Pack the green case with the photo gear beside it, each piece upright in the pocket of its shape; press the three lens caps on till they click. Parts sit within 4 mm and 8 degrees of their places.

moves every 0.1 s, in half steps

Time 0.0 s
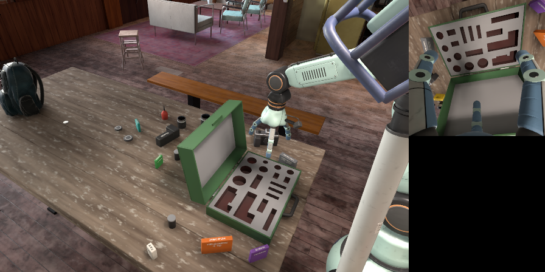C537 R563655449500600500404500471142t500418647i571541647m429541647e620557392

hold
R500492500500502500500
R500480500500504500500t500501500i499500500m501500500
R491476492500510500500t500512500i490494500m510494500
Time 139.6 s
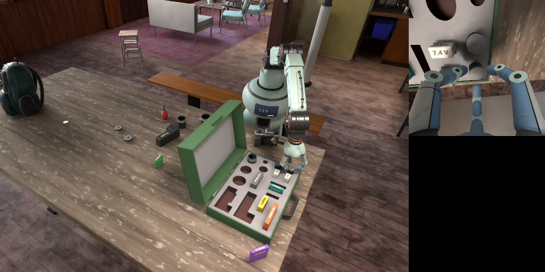C537 R600706471511599506588487546039t500472647i524514647m476514646e599607546

R481444532503512501500t500503499i496498499m503498499
R472454560504518501500t500503500i497498500m503499500
R462462582504522501500t500503499i497498498m503499499
R457470597504524501500t500501501i499500501m501500501
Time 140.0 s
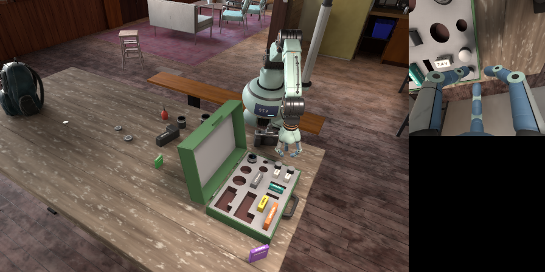C537 R594696483511599507593487535031t500476646i520512646m480512646e596592555

R454478602504524501500t500502499i496498499m503498499
R451484603506522500500t500499501i501501501m499501501
R444486601506518500500i501500500m499500500
R438486597504516501500t500499501m499500501
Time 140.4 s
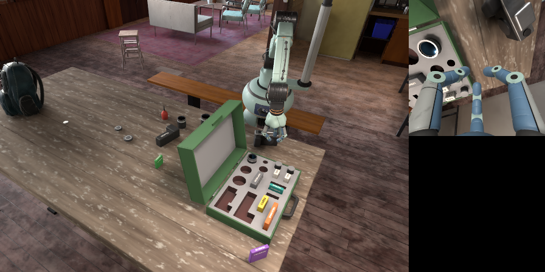C537 R585692502512599507597486520029t500477646i519511646m481512646e591577568

R430488593503512501500
R423492591502508499500
R418494587
R414494584
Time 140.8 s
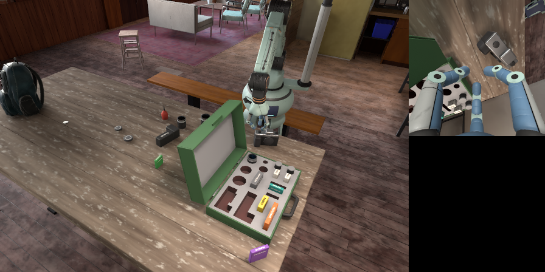C537 R567689525514599506598486512030t500476647i520511646m480511647e586569580

R411496579501500502500
R407498574499498503500
R402502565499500503500
R394506555499504503500
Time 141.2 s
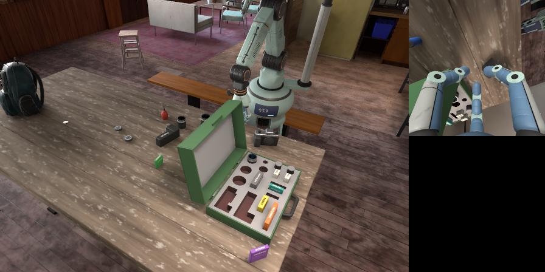C537 R547689541513599505598486512030t500476647i520511646m480511647e579567587

R392512530499510503500
R396520504499516503500
R405528469499524503500
R419534441499528503500
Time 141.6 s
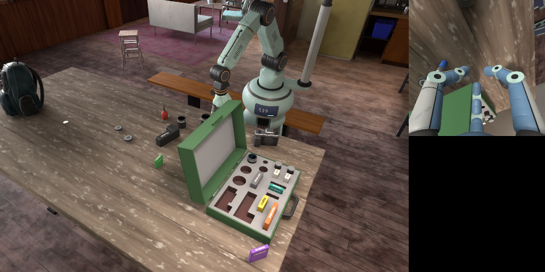C537 R525693542513599502599487500030t500477647i520511646m480511647e567574585

R431538426499530503500
R440536423497532503500
R452532432497528503500
R464528449496520501500
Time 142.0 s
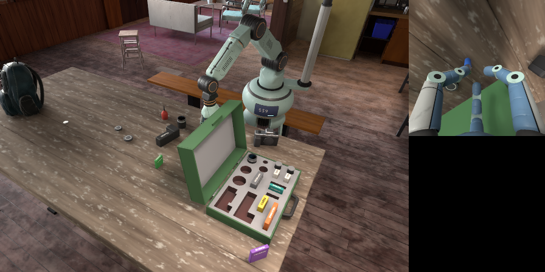C537 R512700527512599499597488478030t500477647i520511646m480511647e557587576

R478526467498514501500
R492524484498508501500
R499516492498504501500
hold
